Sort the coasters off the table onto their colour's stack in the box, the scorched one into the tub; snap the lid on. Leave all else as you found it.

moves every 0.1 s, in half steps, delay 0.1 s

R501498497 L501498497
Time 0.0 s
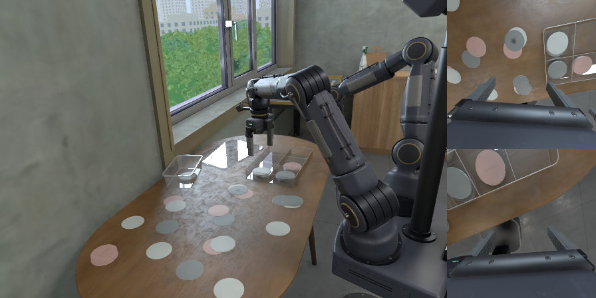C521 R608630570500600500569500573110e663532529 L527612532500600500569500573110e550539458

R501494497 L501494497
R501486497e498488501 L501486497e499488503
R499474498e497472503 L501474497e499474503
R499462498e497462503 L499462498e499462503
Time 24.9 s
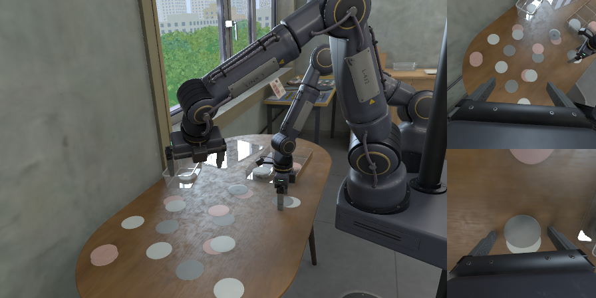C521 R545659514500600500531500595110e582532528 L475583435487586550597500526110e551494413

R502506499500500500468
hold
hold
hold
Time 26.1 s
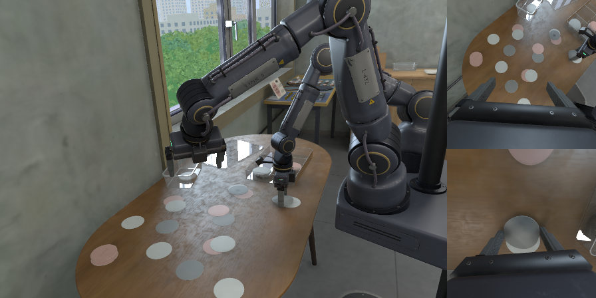C521 R545657515500600500531500595078e583531528 L474583435487586550597500526110e551494413

R512436540500478500500
R515440552500470500500
R517452567500466500500
R518466575500466500500
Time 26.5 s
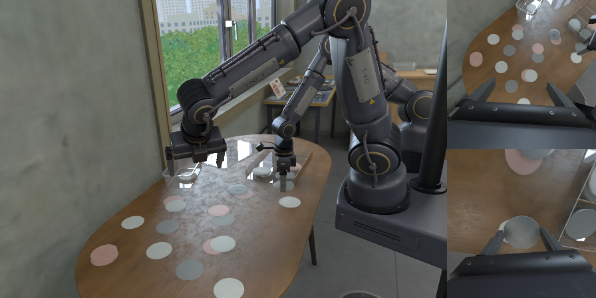C521 R547646522500600500519500598078e593523536 L475583435487586550597500525110e551494413

R520478580500466500500
R521488582500466500500
R522498584500466500500
R521504582500468500500
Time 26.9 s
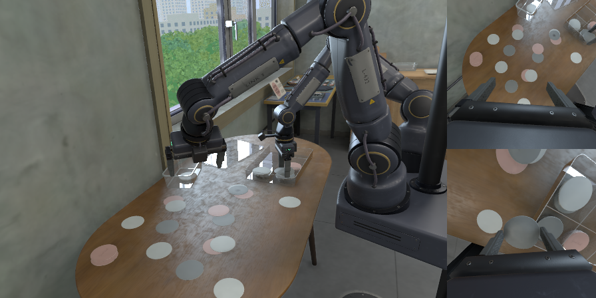C521 R551639541500600500490500599078e603522548 L475583435487586550597500526110e551494413

R520516574500476500500
R517528562501486502500
R512544538e501536528
R505548513
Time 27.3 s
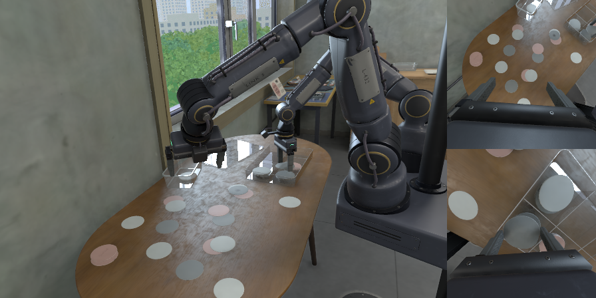C521 R555643557500600500471500596078e609527558 L475583435487586550597500526110e551494413

R501540502
R500524500500500500510
R502512499
hold
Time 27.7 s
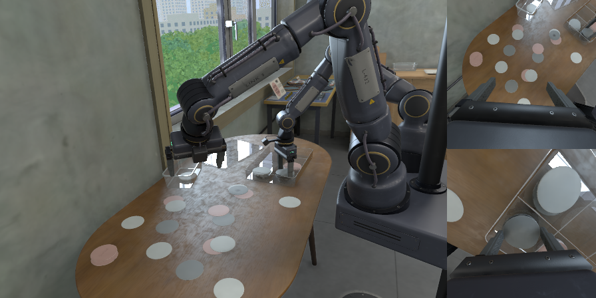C521 R555651559500600499471501596078e606533560 L475583435487586550597500526110e551494413

hold
hold
hold
R502482499
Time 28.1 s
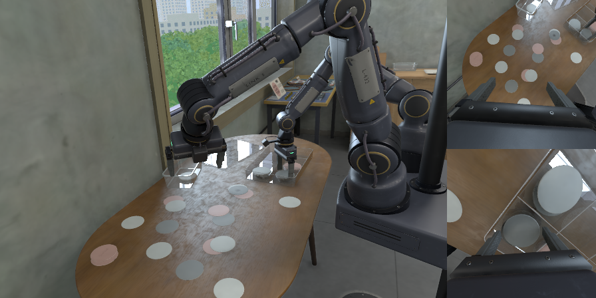C521 R555652559500600499471501596088e606533560 L475583435487586550597500526110e551494413

R503464497
R502450490
R499448477500500500522
R496458448
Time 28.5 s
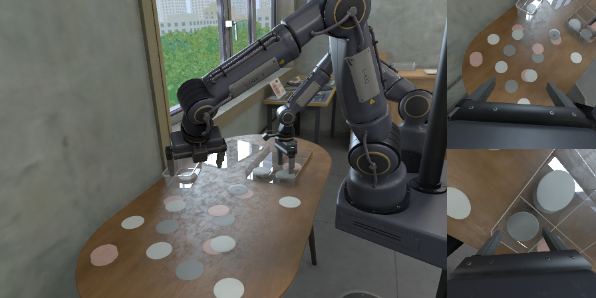C521 R555644557500600500471500596088e609529559 L475583435487586550597500526110e551494413

R496474417
R494488398
R493498395
R493508395
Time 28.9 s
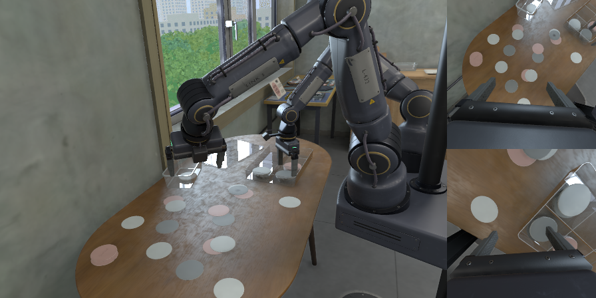C521 R554639539500600500471500596110e606522551 L475583435487586550597500526110e551494413

R494516396
R494532407
R496546424
R499548451
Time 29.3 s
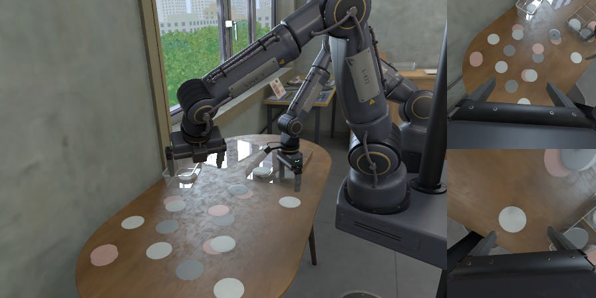C521 R552645518500600500471500596110e595522539 L475583435487586550597500526110e551494413

R499538477e471528488
R501522493
hold
hold
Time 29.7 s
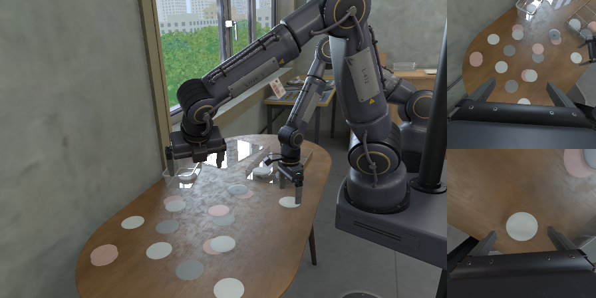C521 R551652513500600500471500596110e588527534 L475583436487586550597500526110e551494413

hold
R503512501
R504526500
R504528500
R503522501
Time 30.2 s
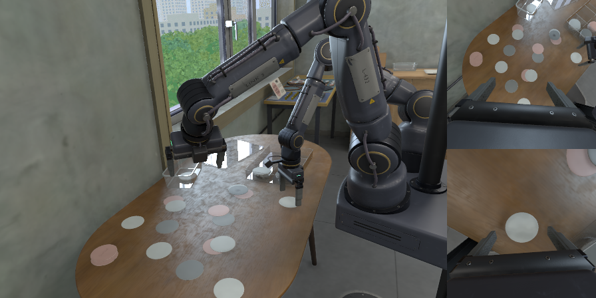C521 R552655513500600500471500596110e587529534 L475583435487586550597500526110e551494413

R503516501
R503510501
R502506499
R502504499
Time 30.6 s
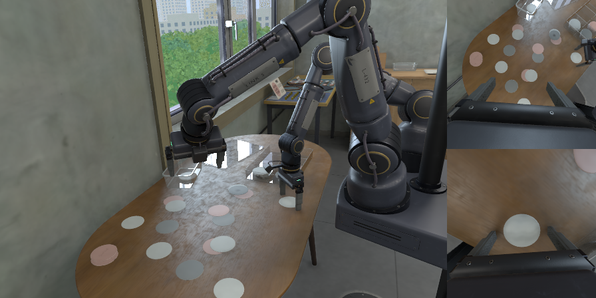C521 R552659513500600500471500596110e585532533 L475583435487586550597500526110e551494413

hold
hold
R503504501500500500469
hold
hold
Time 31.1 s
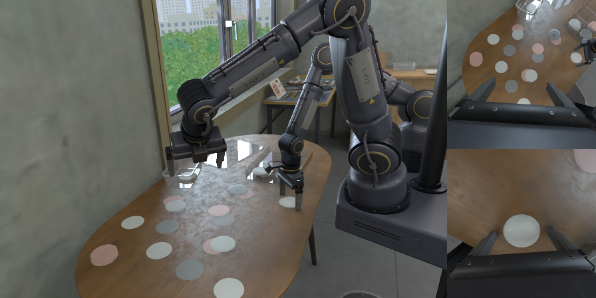C521 R552659513500600500471500596110e585532533 L475583435487586550597500526110e551494413

hold
hold
hold
hold
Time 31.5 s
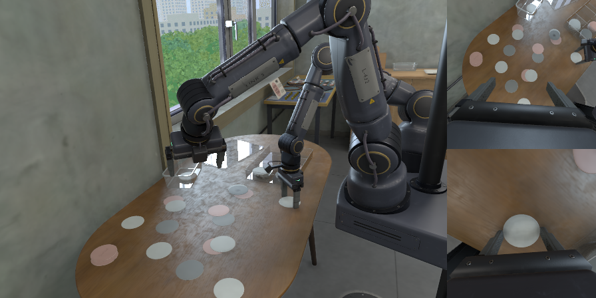C521 R551659513500600500471500596079e585532533 L475583435487586550597500526110e551494413

hold
R503494501
R500482504
R491462515
R482450529
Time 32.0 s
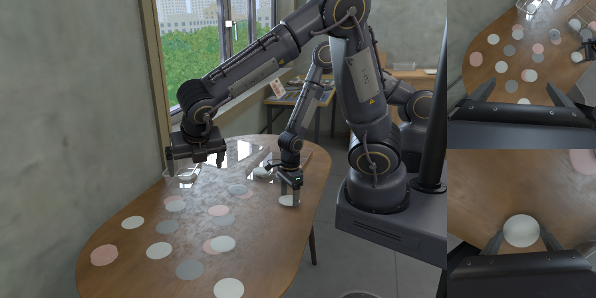C521 R551656514500600500471500596079e586531534 L474583435487586550597500526110e551494413

R472444546
R463442561
R454446571
R451460575
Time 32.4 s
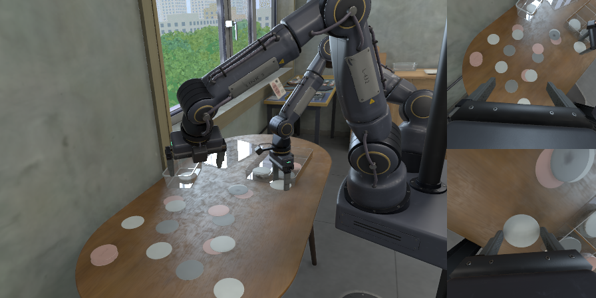C521 R545645523500600500471500596079e593527541 L475583435487586550597500526110e551494413

R449474580
R451486585
R462494590
R476496592
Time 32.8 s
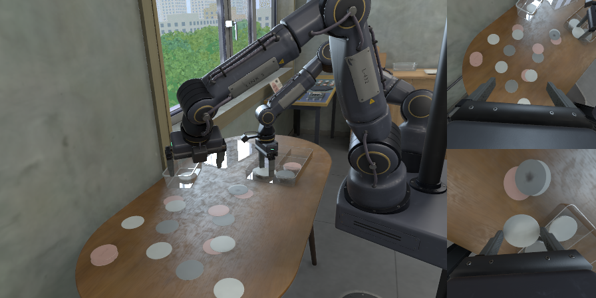C521 R532639543501600499471501596079e595532548 L474583435487586550597500526110e551494413

R492500596
R504504598
R509516585
R510528570
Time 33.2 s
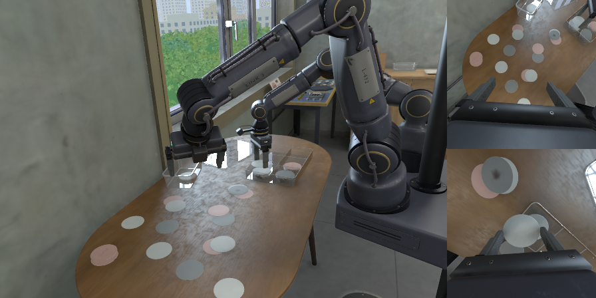C521 R531640564500600499471501596079e597539555 L475583435487586550597500526110e551494413

R508542540
R504548516e495542513
R503540501
R503524501501500502509
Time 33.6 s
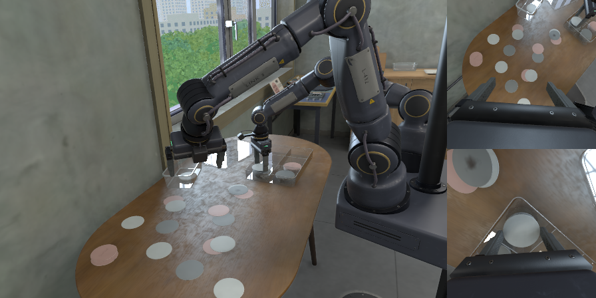C521 R532649571501600499471501596079e597547559 L475583435487586550597500526110e551494413

R502510499
R502504499
hold
hold
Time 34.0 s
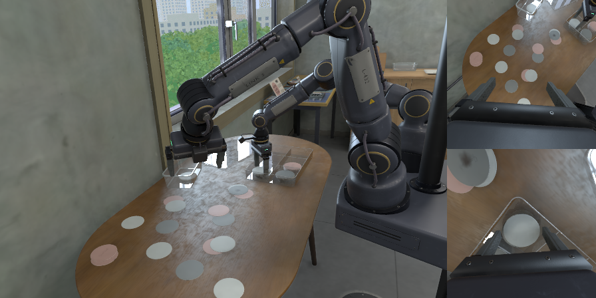C521 R532652572500600500471500596088e596550560 L475583435487586550597500526110e551494413

hold
R502480499 L500516500
R502460499 L495540498497500499500
R502436499 L490570496488498496500
R504420500 L484592494478498494500
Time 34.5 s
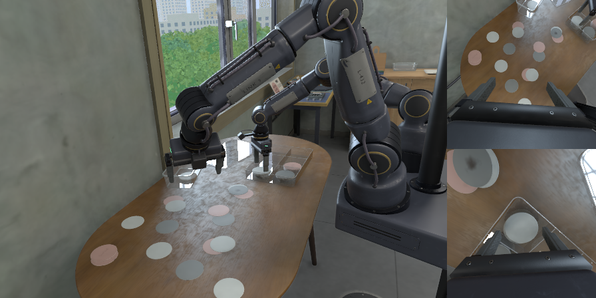C521 R532646571500600500471500596088e597547559 L473589435488587548597500526110e548495414

R518418506501502502500 L484604492474498494500
R535424511500504504500 L484608492471498493500e428542556
R558432519499508509500 L484608492469498493500e427550563
R576440527498510512500 L482608492468498492500e428560567
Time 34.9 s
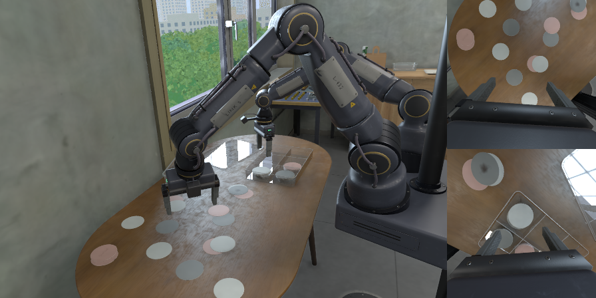C521 R536629573497600500473499596088e604535559 L469612433493595530596499527110e534502423

R586448529499512513500 L483608490468498492500e430570566
R588456528499512513500 L483606490471498493500e436576566
R590458530497512514500 L485602491476498495500e443580561
R590460530497512514500 L486594493481498497500
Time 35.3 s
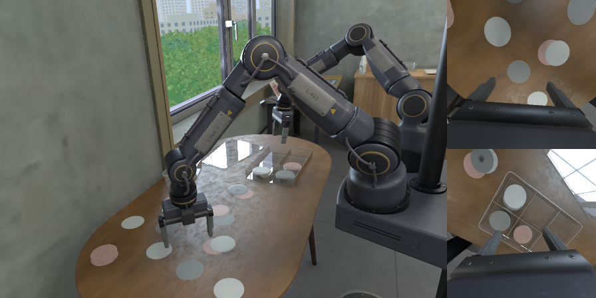C521 R555618579487599500482497598088e625520562 L465636432499600507596499528110e519517437

R591460531499512513500 L492574497488500498500
R591460531499512513500 L497550499
R590460530499514513500 L499522498
R591460531498514516500
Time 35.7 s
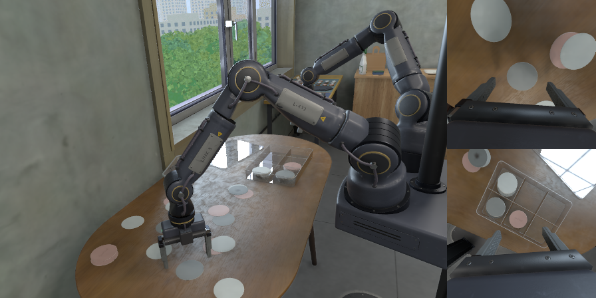C521 R574610586476597501492497600088e646511559 L463651431500600500596500529110e511531444

R591460531498512516500
R591460531499512513500
R588460530499512513500
R588460530499512513500
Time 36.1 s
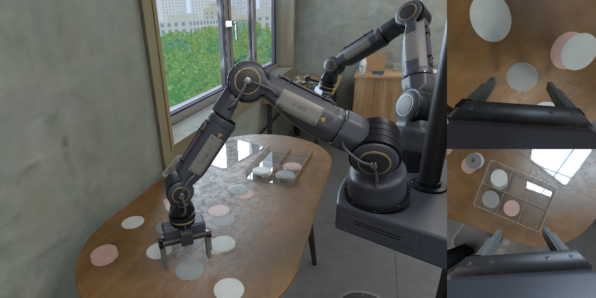C521 R594601593465594504503497600088e664504550 L463651431500600500596500529110e510531444

R591460531499512513500
R591460531500512515500
R591460531500512515500
R594458532499512513500
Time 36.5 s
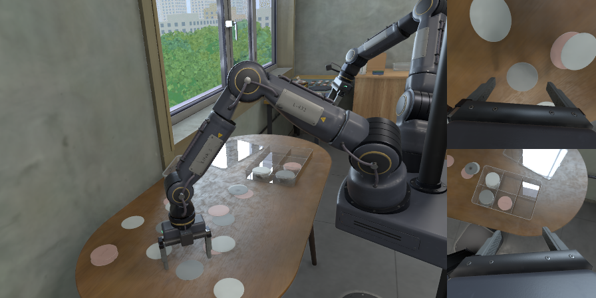C521 R614592600455589507512498599088e674500540 L463651431500600500596500529110e510531444

R588462528498510510500
R579466528499506507500
R563472521500504504500
R542482513
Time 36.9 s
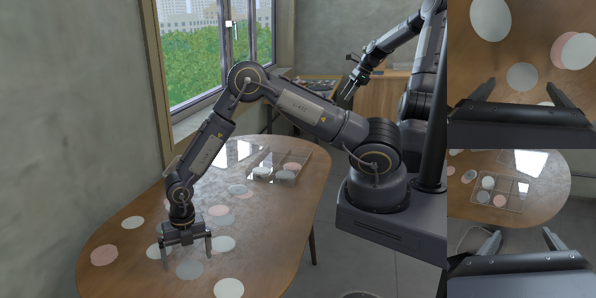C521 R632584607450586510519500598088e677497533 L463651431500600500596500529110e510531444

R522492506
R509496501
hold
hold
hold
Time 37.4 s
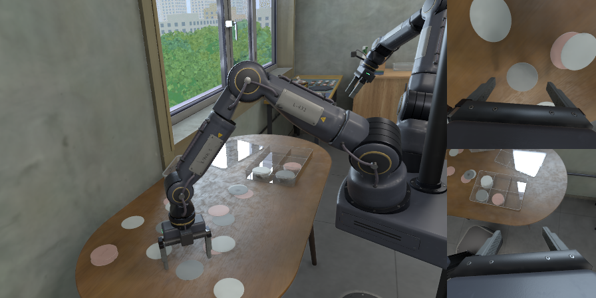C521 R636582608450586510519500598088e677497533 L463651431500600500596500529110e510531444

hold
R499500498 L499500498
R498500496
hold
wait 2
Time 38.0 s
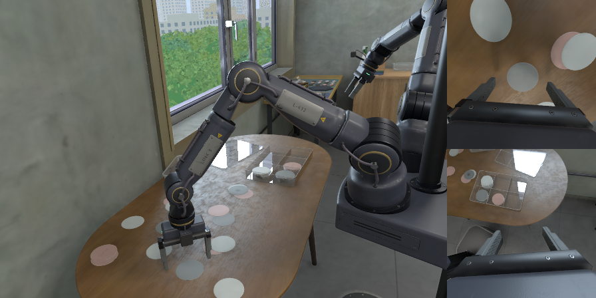C521 R636583608450586510519500598088e677497533 L463651431500600500596500529110e510532444

L502514499
L504528500
R502500499 L504530500
L504522498
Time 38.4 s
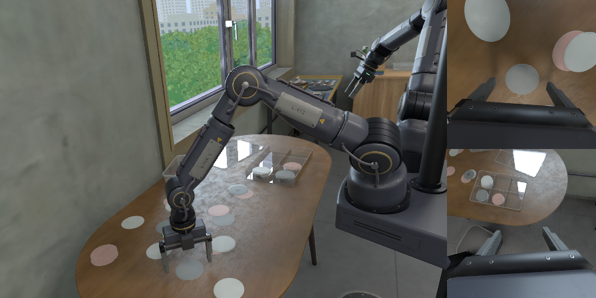C521 R636583608450586510519500598088e677497533 L463655431500600500596500529110e509534444

L502516499
L500510500
L502508499
L502504499
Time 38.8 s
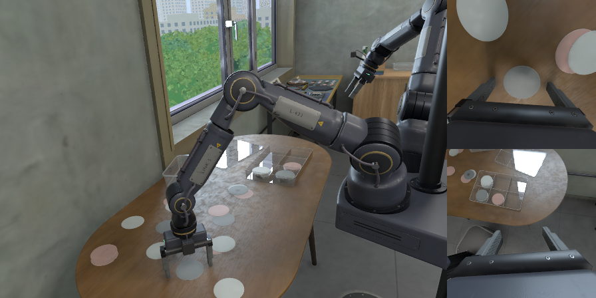C521 R636583608450586510519500598088e677497533 L463659431500600500596500529110e508537443

hold
hold
L502506499500500500468
R501498497
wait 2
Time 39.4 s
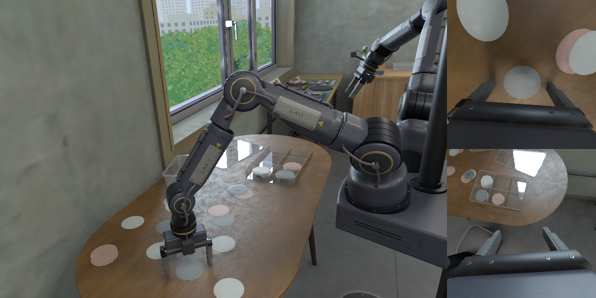C521 R636583608450586510519500598088e677497533 L463659431500600500596500529110e508537444

hold
hold
hold
hold
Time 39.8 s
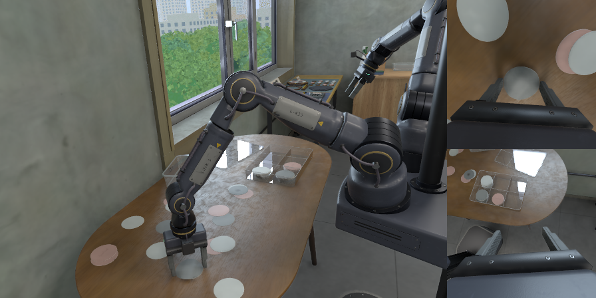C521 R636583608450586510519500598088e677497533 L463659431500600500596500529079e508537444

hold
hold
L505494502
L510484509
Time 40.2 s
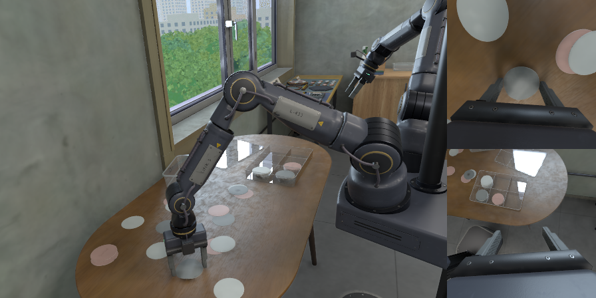C521 R636583608450586510519500598088e677497533 L463659431500600500596500529079e508537444

L522470526
L536466546
L548472564e534464546
L556480578e538468556
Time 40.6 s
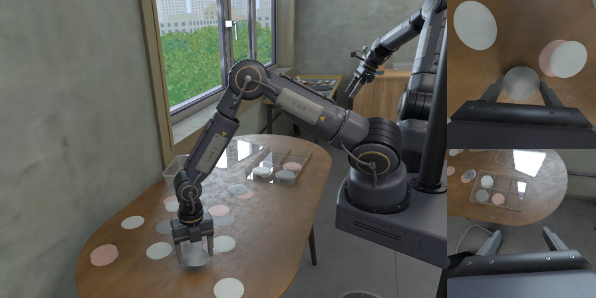C521 R636583608450586510519500598088e677497533 L469653439500600500596500528079e512531447

L562484587e541470557
L563486584e543474556
L562488582
L561488583
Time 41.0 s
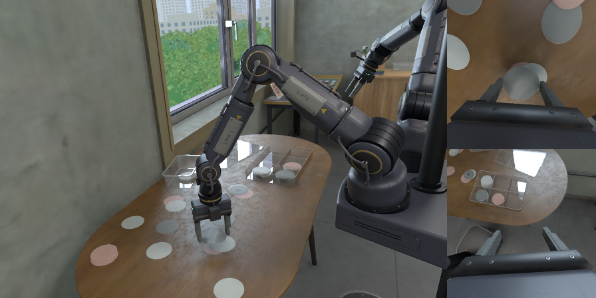C521 R636583608450586510519500598088e677497533 L481650455500600500596500529079e521524459

L561486583
L564486586
L563488584e559490558
L561488583
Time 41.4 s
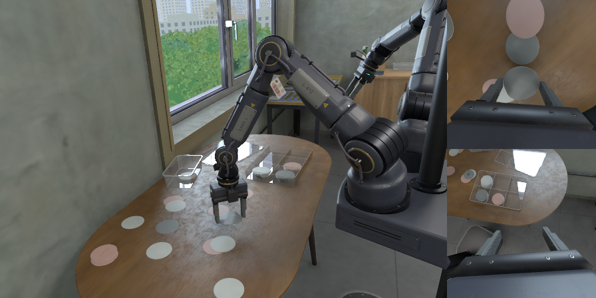C521 R636583608450586510519500598088e677497533 L496647476500600500596500529079e532520470

L561488583
L564486586
L563486584
L561486583e570504542
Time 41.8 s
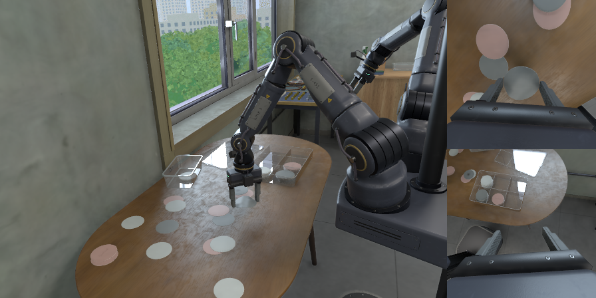C521 R636583608450586510519500598088e677497533 L510644495500600500596500529079e546518481

L561488583e571508540
L561488583e567510535
L561486585e565510531
L560486581e562514528
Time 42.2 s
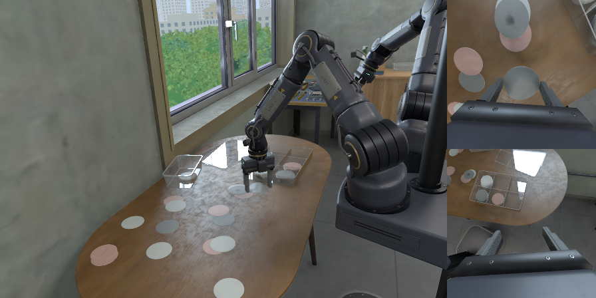C521 R636583608450586510519500598088e677497533 L524642514500600500596500529079e562519490

L560490581e559518527
L561490583e556522524
L561492583e551526524
L561494583e549530523
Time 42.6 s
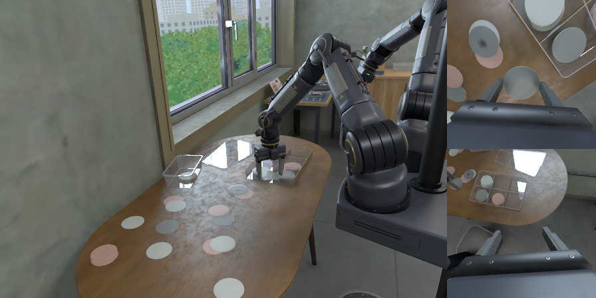C521 R636583608450586510519500598088e677497533 L537639533500600500596500529079e576523496

L561498583e542536524
L560502581e538540523
L554512573e529544523
L545524561e517552525
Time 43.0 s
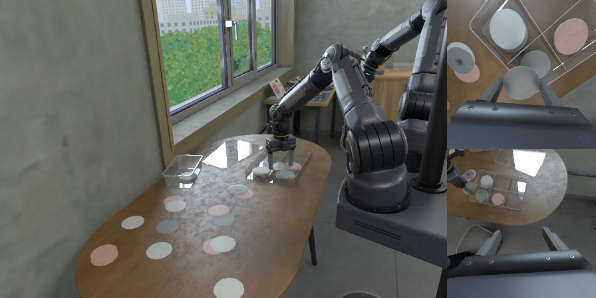C521 R636583608450586510519500598088e677497532 L551640551500600500596501529079e586531501

L528540536e508548520
L512548514e499542518
L503542503e495532513
L499526498502500499510e495520509
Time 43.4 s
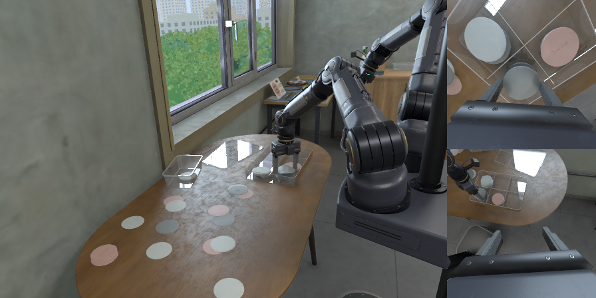C521 R636583608450586510519500598088e677497532 L556649559500600500596500529079e588541506

L498512496
hold
hold
hold
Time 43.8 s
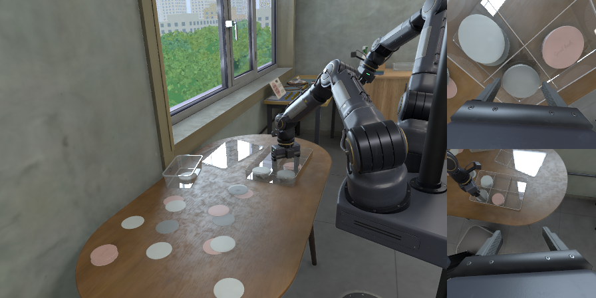C521 R636583608450586510519500598088e677497532 L556652559500600500596500529089e588543507

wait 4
L498498496
hold
hold
hold
L501482497
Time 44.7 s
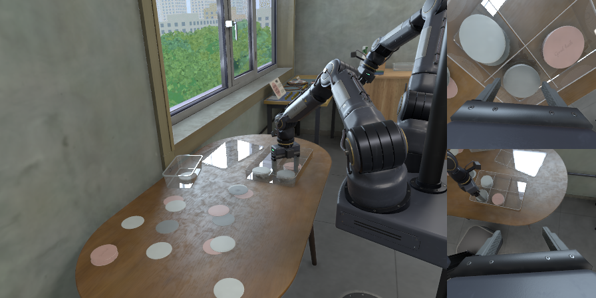C521 R636583608450586510519500598088e677497532 L556651559500600500596500529089e588543506

L498462496
L489450489
L476448480500500500522
L451460460
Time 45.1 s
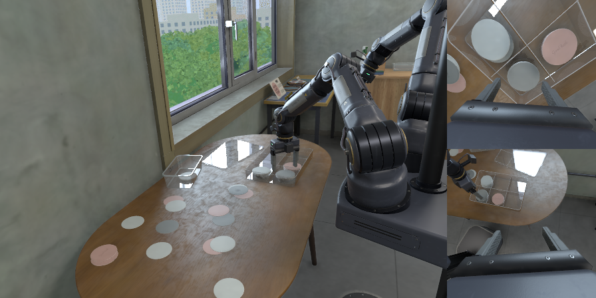C521 R636583608450586510519500598088e677497532 L555645558500600500596500529089e588538505

L427476444
L415490436e451476486
L413498432e449482487
L412504430e443486487
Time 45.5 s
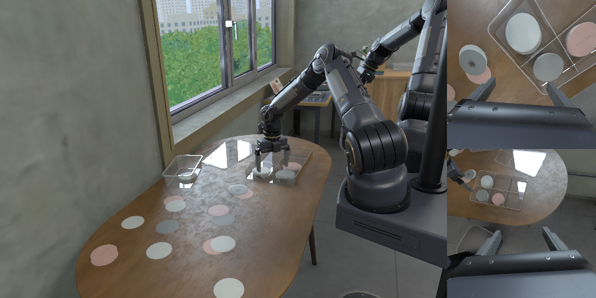C521 R636583608450586510519500598088e677497532 L538639546500600500596500529110e579530501

L411506431e437492485
L413508432e435496484
L413510432e434500482
L413512432e432506483
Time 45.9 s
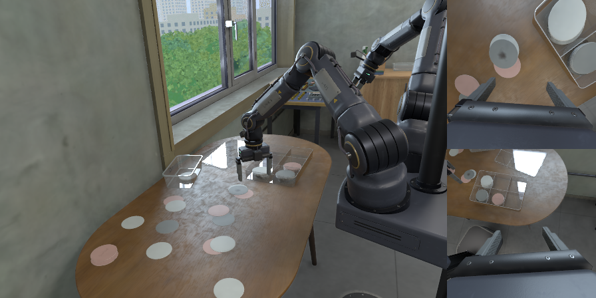C521 R636583608450586510519500598088e677497532 L518641531500600500596500529110e565528497

L411514433e431510479
L411514433e430514477
L411516433e432518476
L417518435
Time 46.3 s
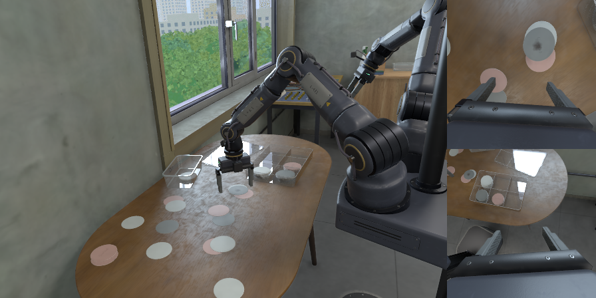C521 R636583608450586510519500598088e677497533 L499644516500600500596500529110e550529492

L426522442
L446528458
L470528476
L486518488
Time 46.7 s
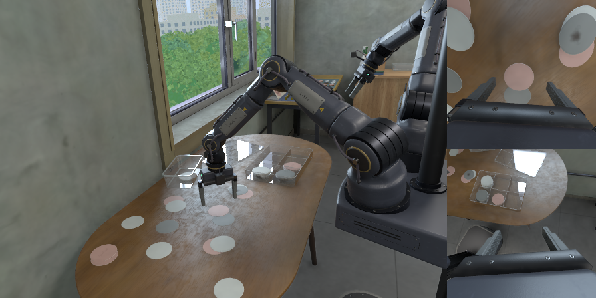C521 R636583608450586510519500598088e677497533 L484650506500600500596500529110e537534487

hold
hold
hold
hold
L504514498
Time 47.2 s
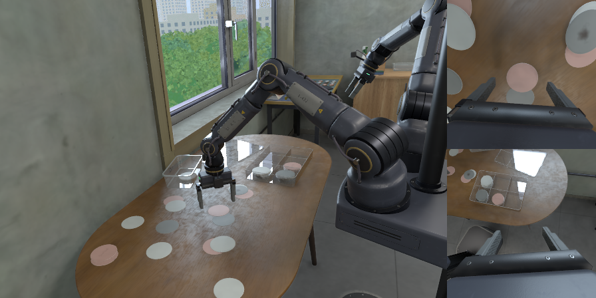C521 R636583608450586510519500598088e677497533 L483651505500600500596500529110e535536487

L506528498
L504528498
L501524497
L499516498
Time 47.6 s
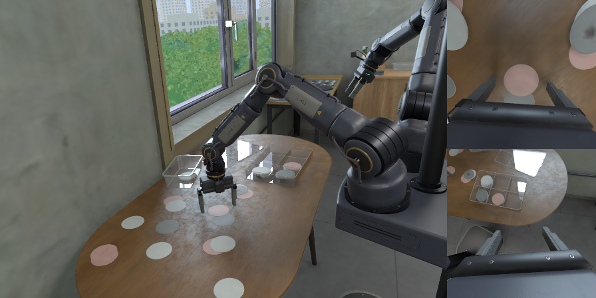C521 R636583608450586510519500598088e677497533 L484657505500600500596500529110e534539488

L499510498
L502506499
L501504497
hold
L501506497
